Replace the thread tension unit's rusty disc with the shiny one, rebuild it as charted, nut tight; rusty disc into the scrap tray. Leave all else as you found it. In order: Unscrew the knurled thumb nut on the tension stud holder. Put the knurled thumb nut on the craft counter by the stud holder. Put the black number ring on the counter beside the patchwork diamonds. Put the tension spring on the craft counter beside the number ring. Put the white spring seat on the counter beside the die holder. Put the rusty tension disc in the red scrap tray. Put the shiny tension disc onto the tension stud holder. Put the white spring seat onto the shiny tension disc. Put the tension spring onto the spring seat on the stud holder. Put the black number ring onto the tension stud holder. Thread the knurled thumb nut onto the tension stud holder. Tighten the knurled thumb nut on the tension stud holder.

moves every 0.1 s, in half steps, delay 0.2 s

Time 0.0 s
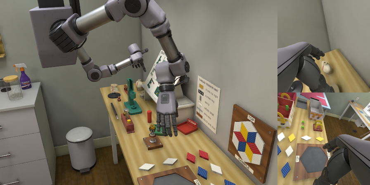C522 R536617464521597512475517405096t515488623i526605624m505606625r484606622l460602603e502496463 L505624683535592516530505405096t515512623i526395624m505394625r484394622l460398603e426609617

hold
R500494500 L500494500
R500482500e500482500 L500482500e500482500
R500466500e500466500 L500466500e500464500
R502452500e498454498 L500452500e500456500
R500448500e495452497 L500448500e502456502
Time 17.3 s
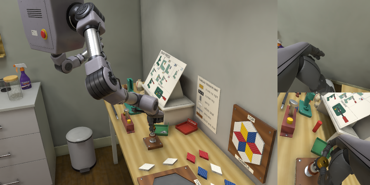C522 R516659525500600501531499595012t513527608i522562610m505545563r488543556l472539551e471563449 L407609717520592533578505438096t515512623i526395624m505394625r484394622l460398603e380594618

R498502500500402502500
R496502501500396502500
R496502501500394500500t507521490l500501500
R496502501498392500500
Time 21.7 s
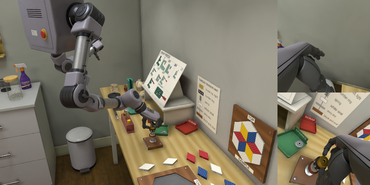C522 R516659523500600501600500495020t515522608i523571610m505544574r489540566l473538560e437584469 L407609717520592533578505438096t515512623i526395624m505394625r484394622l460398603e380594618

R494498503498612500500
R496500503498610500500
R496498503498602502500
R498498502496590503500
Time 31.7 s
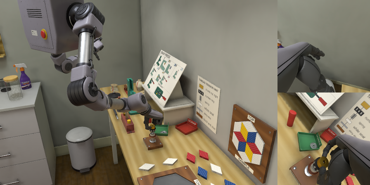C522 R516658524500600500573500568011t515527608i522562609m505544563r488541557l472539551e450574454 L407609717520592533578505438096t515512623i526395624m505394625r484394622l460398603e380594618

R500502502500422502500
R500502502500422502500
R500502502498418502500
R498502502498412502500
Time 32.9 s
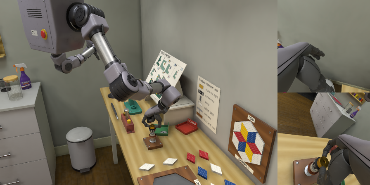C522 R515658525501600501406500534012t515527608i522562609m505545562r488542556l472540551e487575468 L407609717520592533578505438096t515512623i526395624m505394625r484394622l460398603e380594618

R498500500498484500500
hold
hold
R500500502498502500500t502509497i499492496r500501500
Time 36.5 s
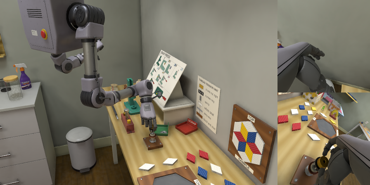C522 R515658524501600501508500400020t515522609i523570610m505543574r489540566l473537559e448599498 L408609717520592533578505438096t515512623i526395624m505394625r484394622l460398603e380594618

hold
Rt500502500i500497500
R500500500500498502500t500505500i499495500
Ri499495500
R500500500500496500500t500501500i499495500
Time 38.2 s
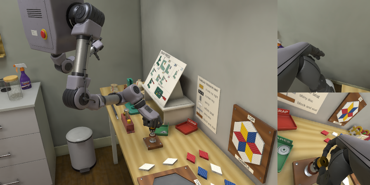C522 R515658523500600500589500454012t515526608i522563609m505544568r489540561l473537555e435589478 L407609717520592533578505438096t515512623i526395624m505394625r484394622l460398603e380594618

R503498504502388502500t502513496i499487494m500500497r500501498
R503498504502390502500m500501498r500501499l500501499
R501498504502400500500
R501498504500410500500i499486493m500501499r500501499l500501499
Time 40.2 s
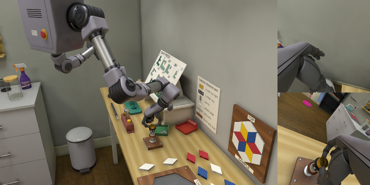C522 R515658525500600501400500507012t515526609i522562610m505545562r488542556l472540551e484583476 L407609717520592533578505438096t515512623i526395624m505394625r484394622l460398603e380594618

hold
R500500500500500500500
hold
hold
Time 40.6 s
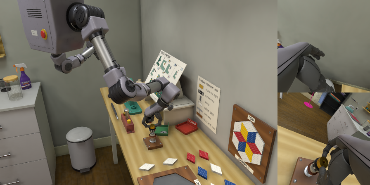C522 R515658525500600500400500506012t515526609i522562610m505545562r488542556l472540551e484583477 L407609717520592533578505438096t515512623i526395624m505394625r484394622l460398603e380594618

hold
R500498500500502500500t502510496i499490494r500501500
R500498500500504500500t501503499i500496498r500501500
R500498500500506500500t500499500i500501500r500499500
R500498502500512500500r500499500
R500498502500534500500t500499500i500501500
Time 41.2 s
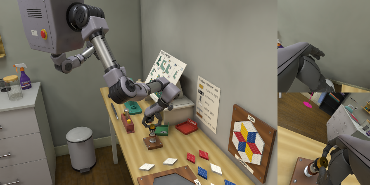C522 R515658525500600500400500508012t515526609i522562610m505545562r488543556l472540551e484583477 L407609717520592533578505438096t515512623i526395624m505394625r484394622l460398603e380594618

R502500500500558498500i500501500
R504500497500580500500t500497499i500503499
R504500497500596500500t501493500i501508499m500499503r500499503l500499502
R504500497502608500500t501495499i501507499m500499506r500499505l500499504
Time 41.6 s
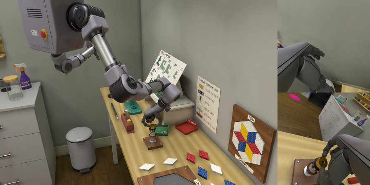C522 R515658526500600500403500526015t514524610i522564611m505545562r488542556l472540551e486578470 L407609717520592533578505438096t515512623i526395624m505394625r484394622l460398603e380594618

R504502497502608500500t501499500i501503500r500500506l500499504
R504502497502604500500t500503500m500500506r500499506l500499505
R504502497502598498500m500500506r500499505l500499505
R502500498502592498500
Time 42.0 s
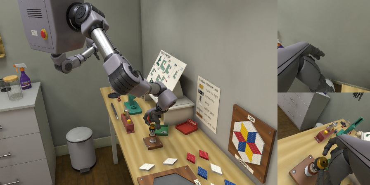C522 R516658525500600499452501588024t515519609i523571610m505544568r488541561l473539554e488562456 L407609717520592533578505438096t515512623i526395624m505394625r484394622l460398603e380594618

R498500498502586498500m500500503
R500500498502582498500
R500500498502582498500
R497500496502582498500
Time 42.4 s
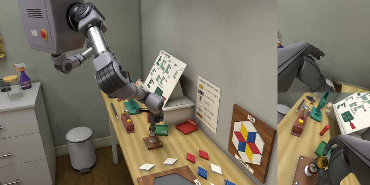C522 R516658525499600499517501599020t515522609i523571610m505544574r489540565l473538559e475561449 L407609717520592533578505438096t515512623i526395624m505394625r484394622l460398603e380594618

R497502496500588498500
R497502496500598498500
R500502498500604498500
R498502498498606498500
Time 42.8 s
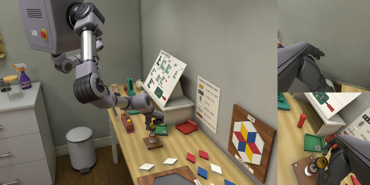C522 R516658524499600500571501570020t515522609i523571610m505544574r489540566l473538559e454571452 L407609717520592533578505438096t515512623i526395624m505394625r484394622l460398603e380594618

R498500498498610498500
R496500499498610498500
R496502499498610498500
R496500501498610498500
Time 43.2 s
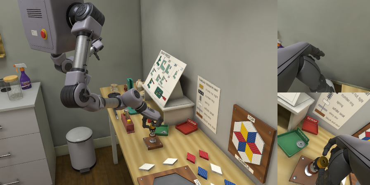C522 R516658523499600501600501500020t515522609i523571610m505544574r489540566l473538559e438583467 L407609717520592533578505438096t515512623i526395624m505394625r484394622l460398603e380594618

R496500501498608500500
R496500501498610500500
R496500503496604503500
R496500503496592503500
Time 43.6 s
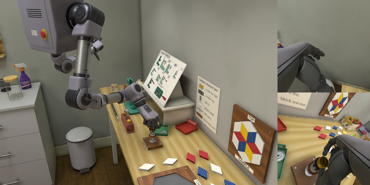C522 R515658523500600502570501428020t515522609i523571610m505544574r489540566l473538559e437594487 L407609717520592533578505438096t515512623i526395624m505394625r484394622l460398603e380594618

R496498503496572503500
R498498500498536502500
hold
hold
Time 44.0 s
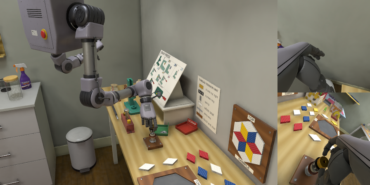C522 R514658524501600501511500401020t515522609i523571610m505544574r489540566l473538559e448599498 L408609717520592533578505438096t515512623i526395624m505394625r484394622l460398603e380594618

R500500500498500500500
hold
hold
Rt500503500i499497500
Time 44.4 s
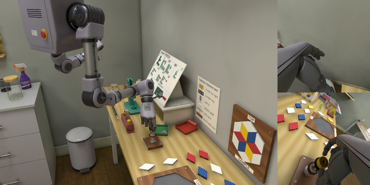C522 R514658524500600500506500400020t515522609i523571610m505544574r489540566l473538559e450599499 L407609717520592533578505438096t515512623i526395624m505394625r484394622l460398603e380594618

R500500502500498500500t500505500i499495500
R500500502500496500500i499495500
Ri499495500
R500500498500496500500t500497499i499495499
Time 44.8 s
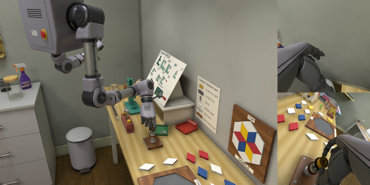C522 R514658524500600500507500400015t515525609i523567610m505544574r489540566l473538559e450599499 L407609717520592533578505438096t515512623i526395624m505394625r484394622l460398603e380594618

R500500498500492500500t500498499i500499499
R500500498500478500500t501504498i500496498m500500499r500500499
R500500500500460500500t501510497i499492496m500500497r500500497l500500498
R502500498502430500500t501512496i499489494
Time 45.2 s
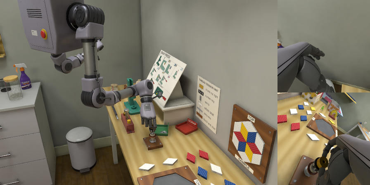C522 R514658524500600500511500401015t515524609i522563610m505544574r489540566l473538559e449599499 L407609717520592533578505438096t515512623i526395624m505394625r484394622l460398603e380594618

R504500497502404500500m500500497r500500497l500500497
R504500497500392500500t502512496i499487494m500500497r500500497
R504498499500390498500m500500497l500500498
R504498499502390498500m500500497r500500497l500500498
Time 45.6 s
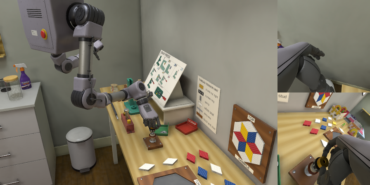C522 R515658523500600500556500417012t515527608i522563609m505544571r489540562l473538557e440596491 L407609717520592533578505438096t515512623i526395624m505394625r484394622l460398603e380594618

R504498499502390500500m500500497l500500498
R504498501500390500500m500500497r500501497l500501498
R502500502502388500500
R502500502502390502500m500500497l500501498
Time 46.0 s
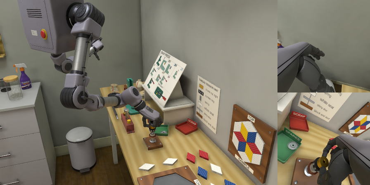C522 R516658523500600499600500494011t514527608i522562610m505544567r489540559l473538554e436586472 L407609717520592533578505438096t515512623i526395624m505394625r484394622l460398603e380594618

R502498502502392502500m500501498r500501499
R501498504502398502500
R500498502502408500500m500501499r500501499l500501499
R500498502502416500500
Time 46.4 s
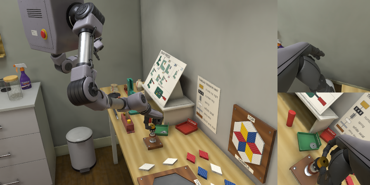C522 R516658524500600499573500568011t514527608i522563610m505544563r488542557l473539552e450573454 L407609717520592533578505438096t515512623i526395624m505394625r484394622l460398603e380594618

R500500502500418502500
R500500502498422502500
R500498502498420502500
R498498502498414502500
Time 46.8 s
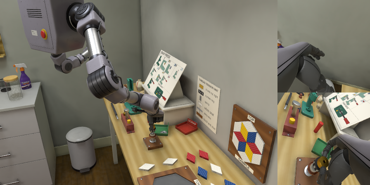C522 R516658525501600500520500598012t514527608i522563610m505545563r488542556l472540551e470563448 L407609717520592533578505438096t515512623i526395624m505394625r484394622l460398603e380594618

R498498502501406504500
R496498503501398504500
R496496503500392502500
R496496501498392502500
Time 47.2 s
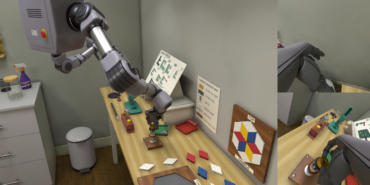C522 R516658525501600500456501590012t514527608i522563610m505545563r488542556l472540551e487560453 L407609717520592533578505438096t515512623i526395624m505394625r484394622l460398603e380594618

R496498501498392502500
R496498501498404502500
R496498501496424503500
R498498500496458503500
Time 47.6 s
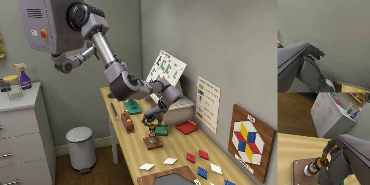C522 R515658525501600501405500532012t514527608i522563610m505545563r488542556l472540551e487575467 L407609717520592533578505438096t515512623i526395624m505394625r484394622l460398603e380594618

hold
R500498500498498500500
hold
R500494500
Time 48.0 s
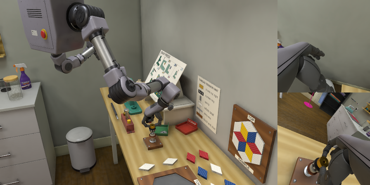C522 R515658525500600500400500506012t514527608i522562610m505545563r488542556l472540551e484583477 L407609717520592533578505438096t515512623i526395624m505394625r484394622l460398603e380594618

R500482500
R498472498500502500500
R489472498500506500500t504511496i499487493r500501500l500501500
R481480493500516500500
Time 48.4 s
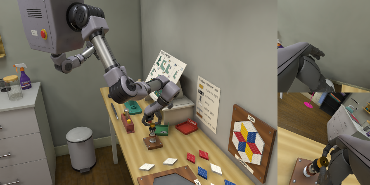C522 R515656525500600500400500506012t514527608i522562610m505545563r488542556l472540551e485582476 L407609717520592533578505438096t515512623i526395624m505394625r484394622l460398603e380594618

R470496491500536500500
R466510490500554500500
R468518489500566502500
R472520491502574502500
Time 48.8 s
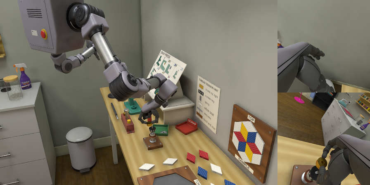C522 R510652524500600499403501525012t516527609i522562610m505545563r488543556l472541551e487575467 L407609717520592533578505438096t515512623i526395624m505394625r484394622l460398603e380594618

R476520490502580500500
R478518492502578500500
R480520491502582500500
R482520491500580500500
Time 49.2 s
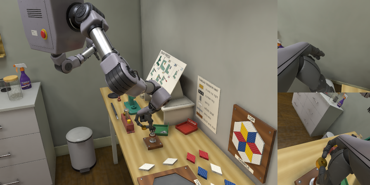C522 R504656522500600499430500572012t516527609i522562610m505545563r488543556l472541551e486563455 L407609717520592533578505438096t515512623i526395624m505394625r484394622l460398603e380594618

R482520491500580500500
R483520493502582498500
R483520493502580498500
R483520493500582498500
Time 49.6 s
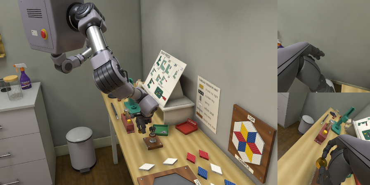C522 R500661520499600499482500598012t516527609i522562610m505545563r488543556l472541551e477558447 L407609717520592533578505438096t515512623i526395624m505394625r484394622l460398603e380594618

R482522491500582498500
R482522491500578498500
R486522492500572498500
R487522496500568498500
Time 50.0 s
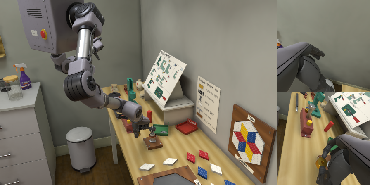C522 R497665519499600500540500591012t516527609i522562610m505545563r488543556l472541551e450565447 L407609717520592533578505438096t515512623i526395624m505394625r484394622l460398603e380594618

R485524497500564498500
R483524495500564498500
R485526495500566498500
R485530497500570498500
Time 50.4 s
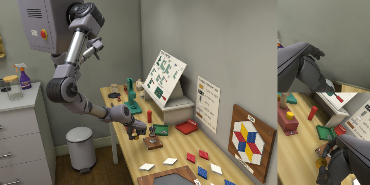C522 R494669517499600500575501566012t516527609i522562610m505545563r488543556l472541551e430572456 L407609717520592533578505438096t515512623i526395624m505394625r484394622l460398603e380594618

R485536497500570498500
R487542496500562500500
R491546495500548500500
R496540499500526500500
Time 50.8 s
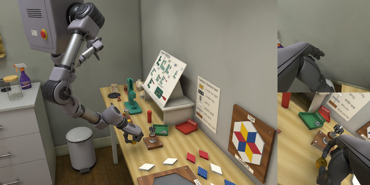C522 R490677516500600500599500515012t516527609i522562610m505545563r488543556l472541551e421577466 L407609717520592533578505438096t515512623i526395624m505394625r484394622l460398603e380594618

R498530498500510500500
R500514500
R498508498
hold
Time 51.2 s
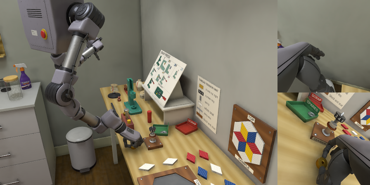C522 R490683516500600500600500498012t516526609i522562609m505545563r488543556l472541551e421582474 L407609717520592533578505438096t515512623i526395624m505394625r484394622l460398603e380594618

hold
R498500500500500500500
Rt501512496i499488495
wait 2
R500500500500500500500
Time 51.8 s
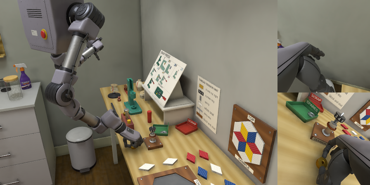C522 R490683516501600500600499498012t516526608i522562609m505545563r488543556l472541551e420582474 L407609717520592533578505438096t515512623i526395624m505394625r484394622l460398603e380594618

hold
hold
hold
R500500500
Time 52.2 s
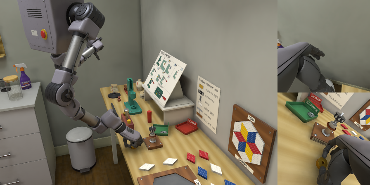C522 R490683516501600500600499498012t515526609i522562609m505545563r488543556l472541551e420582474 L407609717520592533578505438096t515512623i526395624m505394625r484394622l460398603e380594618

hold
hold
hold
hold
Rt501506498i500494497
